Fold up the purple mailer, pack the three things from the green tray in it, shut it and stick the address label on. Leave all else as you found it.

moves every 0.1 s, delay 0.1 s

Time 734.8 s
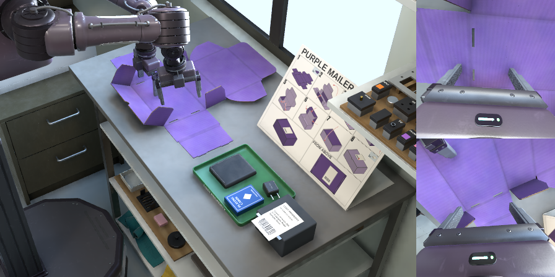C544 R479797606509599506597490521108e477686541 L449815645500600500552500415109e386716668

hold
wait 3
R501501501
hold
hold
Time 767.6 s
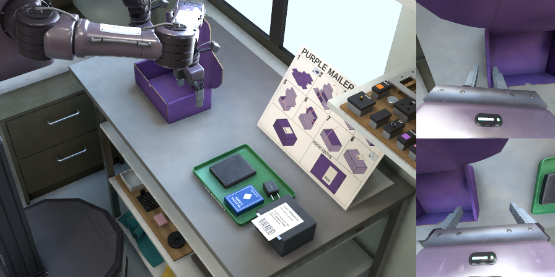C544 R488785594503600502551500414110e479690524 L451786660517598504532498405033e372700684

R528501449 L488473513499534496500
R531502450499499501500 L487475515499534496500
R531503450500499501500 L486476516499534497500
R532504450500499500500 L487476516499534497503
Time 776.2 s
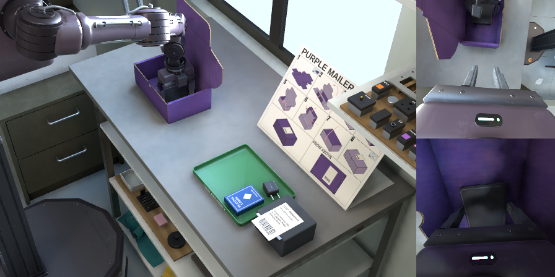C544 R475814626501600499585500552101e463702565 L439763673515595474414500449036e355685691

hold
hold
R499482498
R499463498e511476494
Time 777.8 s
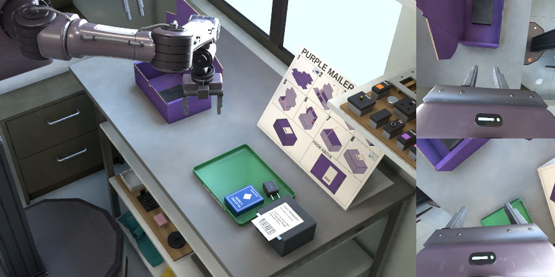C544 R498784572500600500600500501087e479682512 L439763672515595474414500449036e355684691

R528502441500527500500e490500465
R527502440500527500500e490497470
R527501441500527500500e489500473
R527502441499528500500e490503479
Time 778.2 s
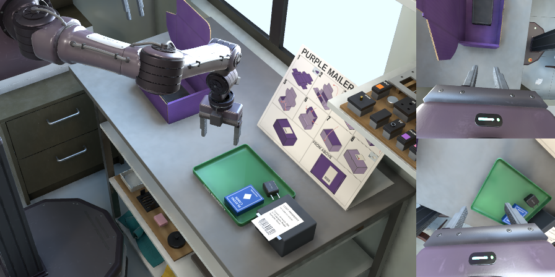C544 R511786546500600500591500459087e474681493 L439763672515595474414500449036e355684691

R527505441499528500500e491504484
R526509445500527500500e493506490
R521516456500525500500e498509499
R514521470500521499500e503508506
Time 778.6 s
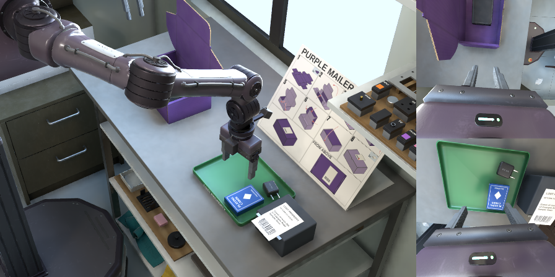C544 R523789521499600500566500425087e470683485 L439763672515595474414500449036e355685691

R508518484499512499500e504508509
R503511493
R500505497
hold
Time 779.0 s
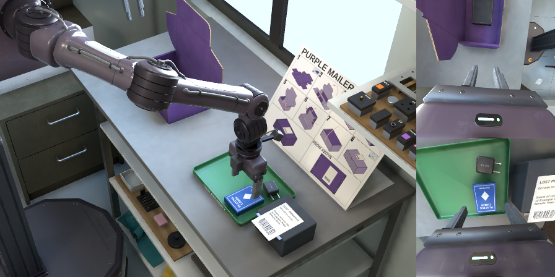C544 R527797514499600499554500416087e470686486 L440763672515595474414500449036e356684691

hold
hold
hold
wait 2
R498498502
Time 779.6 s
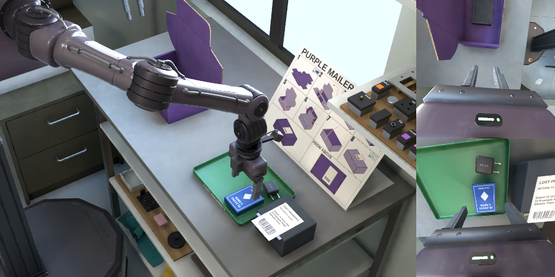C544 R527797514500600499554500416087e470687486 L439763672515595474414500449036e356684691

hold
R498499501
hold
hold
R499512501501501500500
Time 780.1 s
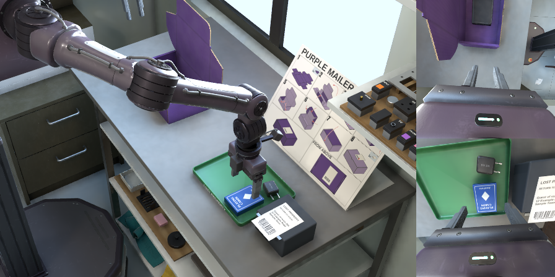C544 R527797515500600499554500416087e470687486 L439763672515595474414500449036e356684691

R500526501
R500534501
R499533501500500499460
R498522500500500499460
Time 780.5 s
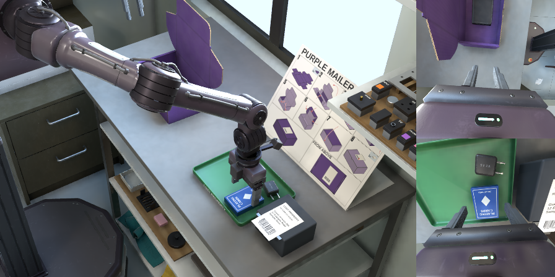C544 R527807515499600500553500415087e472692491 L439763672515595474414500449036e356684691

R498509500500500499460
R499502499
R499499500500500500460
R499499500500500500460
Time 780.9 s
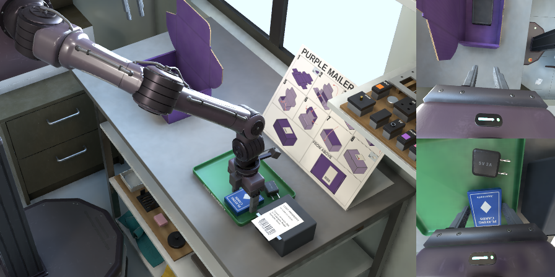C544 R527813515500600500553500415069e472696493 L439763672515595474414500449036e355684691

R499499500500500500490
R498499500500500500490
R498499500500500500490
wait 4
R498484500
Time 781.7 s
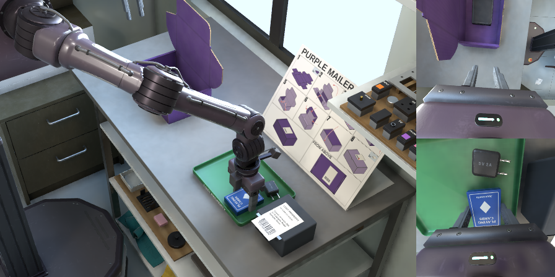C544 R527813515500600500553500415065e472696494 L439763672515595474414500449036e356684691

R497469502500499500500
R493457514500495500500
R485453528500490500500e500478491
R478464543500480500500e503482501
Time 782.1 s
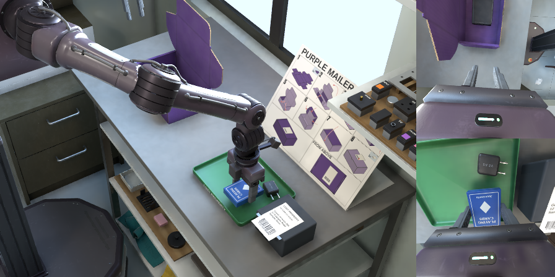C544 R526802517500600500556500417065e471690488 L440763672515595474414500449036e355684691

R472481554500472501500e507492513
R470489560500469501500e511495522
R470491560500468500500
R470490559500468500500
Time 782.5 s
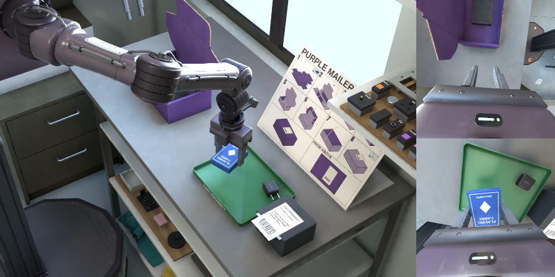C544 R515792540500600500583500444065e473684491 L439763672515595474414500449036e356684691

R469489559500468500500
R469489560500468500500
R470491559500469500500e511496547
R471493559500469500500e508496551
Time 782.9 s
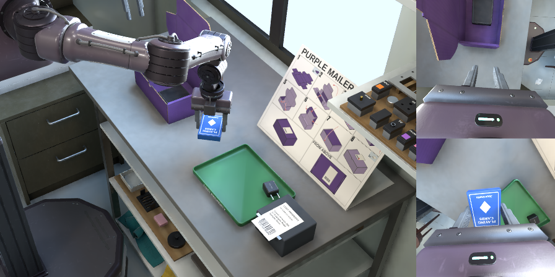C544 R502787566500600500600500491065e478683505 L439763672515595474414500449036e355685691

R470494559500469500500e505497555
R470496559501470500500e501499556
R471499559501473500500e496503558
R470500559500483500500e490506560
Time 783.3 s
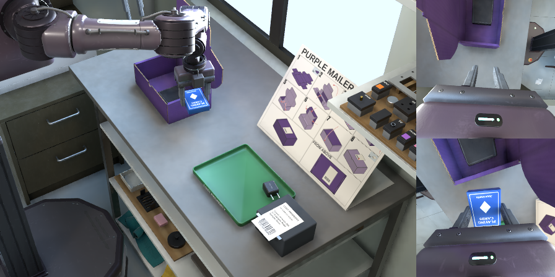C544 R489785593500600500593500538065e480681528 L439763672515595474414500449036e355685691

R471500557e485507558
R476501549501500500500
R482503537
R490507524
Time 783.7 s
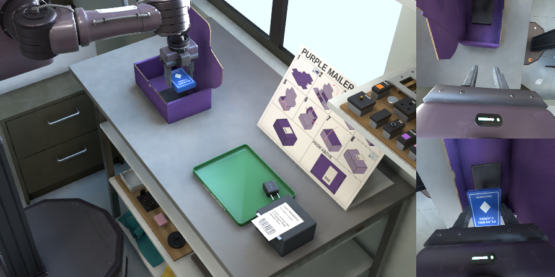C544 R477786618500600499586501551065e474684551 L439763673515595474414500449036e355685691

R496510514
R499507505
hold
hold
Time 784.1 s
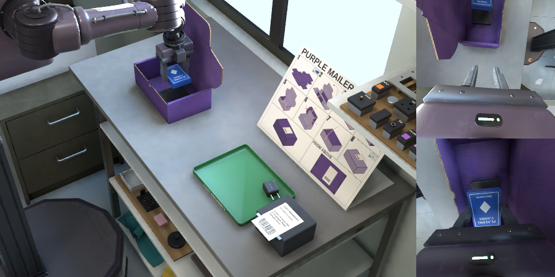C544 R474790626499600500586501551065e470687559 L439763672515595474414500449036e355685691

hold
hold
R500499499
R500507499
R500520498
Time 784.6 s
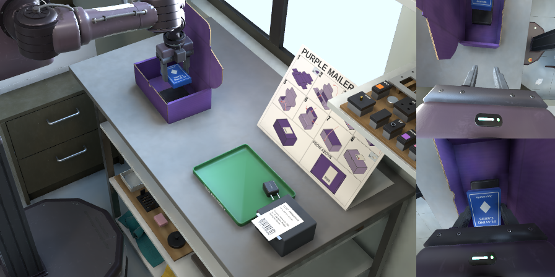C544 R474790626500600500586500551065e470687559 L439763672515595474414500449036e355685691

R500530497500499499500
R500532498
R500529498
R500523498
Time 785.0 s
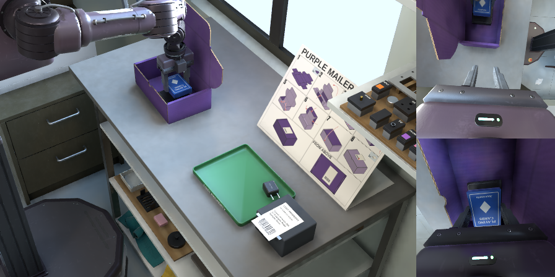C544 R474802626500600500586500552065e467694562 L439763672515595474414500449036e355685691

R499516498500500500513
R499509498
hold
hold
